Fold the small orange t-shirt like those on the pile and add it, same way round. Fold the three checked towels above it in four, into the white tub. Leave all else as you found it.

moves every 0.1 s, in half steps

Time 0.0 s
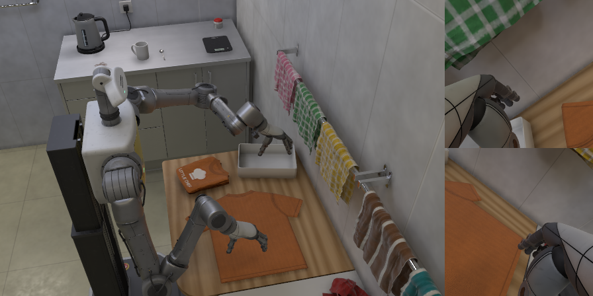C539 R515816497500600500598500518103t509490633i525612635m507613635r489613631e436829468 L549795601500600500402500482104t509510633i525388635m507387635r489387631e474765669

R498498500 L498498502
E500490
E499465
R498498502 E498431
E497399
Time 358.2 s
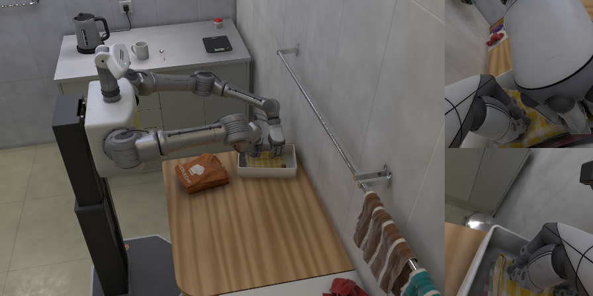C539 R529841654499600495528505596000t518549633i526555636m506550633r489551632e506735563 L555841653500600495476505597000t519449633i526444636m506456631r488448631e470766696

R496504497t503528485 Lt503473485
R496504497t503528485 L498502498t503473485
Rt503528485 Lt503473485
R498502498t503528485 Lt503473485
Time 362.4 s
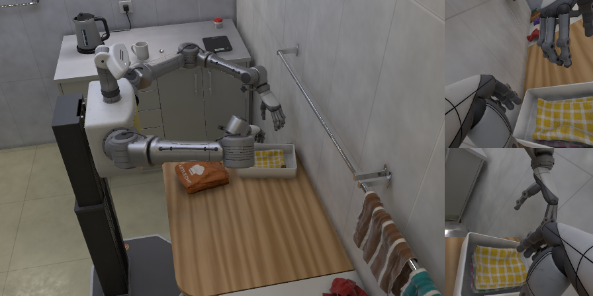C539 R524802620506599508558490581090t510498633i525604635m506604636r488604631e508720513 L549802666505600493441508580090t510502634i525397636m506396636r488396632e453741723

R492484425500516498500 L469482527498476498500
R492484423500516498500e479488437 L464482528498478498500
R492484421500516498500 L463482526498478498500
R492486423500516500500 L461484525498478498500
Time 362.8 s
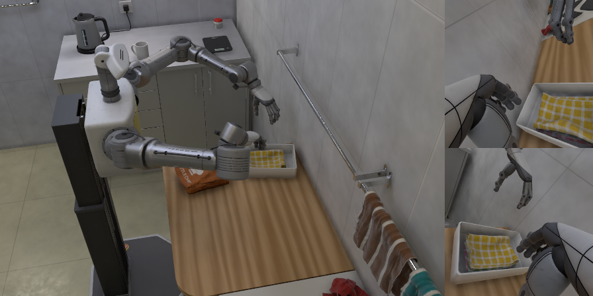C539 R523799605509599509566488574089t510499634i525604636m506604636r488604631e503719498 L542799672508599493428510569089t510501634i525397636m506396636r488396632e442737730

R492486423500514500500 L457486523498476498500
R492486423500514498500 L457486523498476498500
R490486423500516498500 L453488522498478498500
R490488421502516498500e459492437 L451486521498478498500
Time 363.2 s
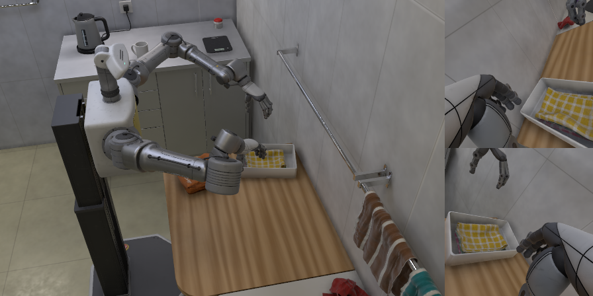C539 R522796589511599508574486566089t510499634i525604636m506604636r488604631e496719484 L534796677511599494418512556089t510501634i525397636m506396636r488396632e431734736

R490490421502516498500 L449488521498476498500
R490490421500516498500 L447490521498476498500
R490490421500514500500 L446492518498478500500
R490492421500514500500 L444492518498478500500
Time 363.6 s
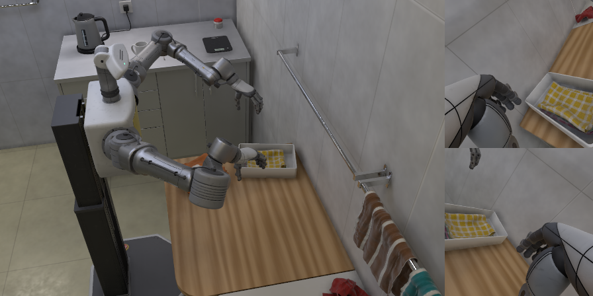C539 R520794572513599509581485557089t510499634i525604636m506604636r488604631e485717470 L523794682513599495410514541089t510501634i525397636m506396636r488396632e419734741

R490494421500516498500 L442492518498478498500
R491496419500516498500e443472455 L442494518498478498500
R490496425500514498500e450442474 L444496514498478498500
R490494433500512498500e457436488 L447496512498480500500
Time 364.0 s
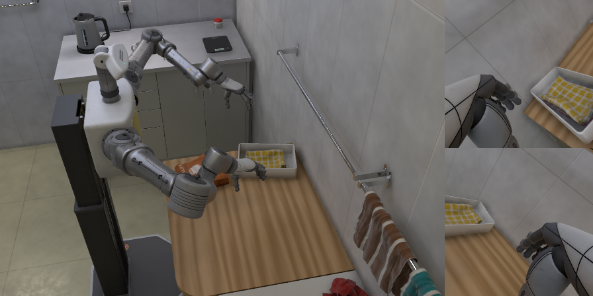C539 R519793558515599508586483549089t510499634i525604636m506604636r488604631e473712460 L513793685516599496405516527089t510501634i525397636m506396636r488396632e406733743

R493496448500510500500e467454490 L457498510500486500500
R495498462500508500500e477472492 L470500507500490500500
R496502477e488486498 L483500503500494500500
R498500491500502500500
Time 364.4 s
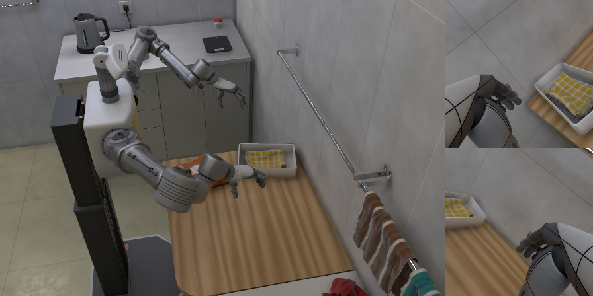C539 R518793548516598508589482543089t510499634i525604636m506604636r488604631e466705457 L505793687517599497403517517089t510501634i525397636m506396636r488396632e400731744

hold
hold
R498498500
hold
L496498499
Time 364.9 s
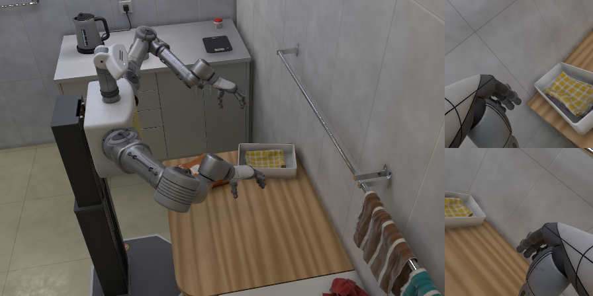C539 R518793547516598508589482542089t510499634i525604636m506604636r488604631e466705457 L505793687516599497403517517089t510501634i525397636m506396636r488396632e400731744

R500498500 L498500502
L498500502
hold
hold
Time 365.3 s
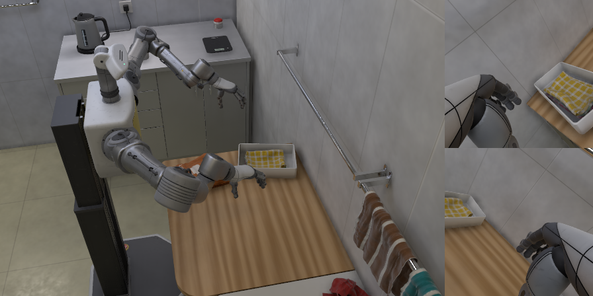C539 R518793547516598508589482542089t510499634i525604636m506604636r488604631e467705458 L505793688516599497403517517089t510501634i525397636m506396636r488396632e400731744

R498498500
hold
hold
hold
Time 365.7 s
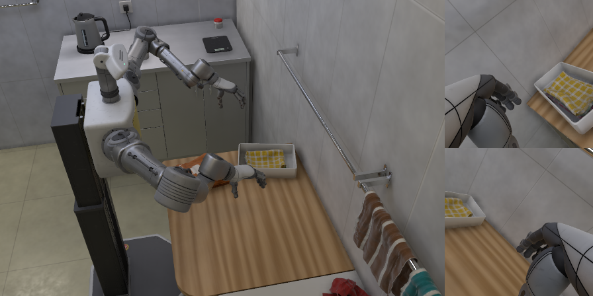C539 R518793548516598508589482542089t510499634i525604636m506604636r488604631e467705458 L505793688516599497403517517089t510501634i525397636m506396636r488396632e400731744

hold
hold
hold
hold
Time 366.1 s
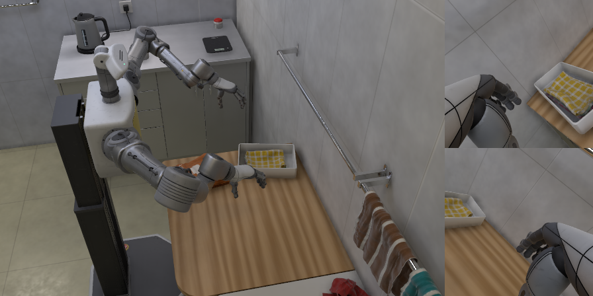C539 R518793548516598508589482542089t510499634i525604636m506604636r488604631e467705458 L505793688516599497403517517089t510501634i525397636m506396636r488396632e400731744

done
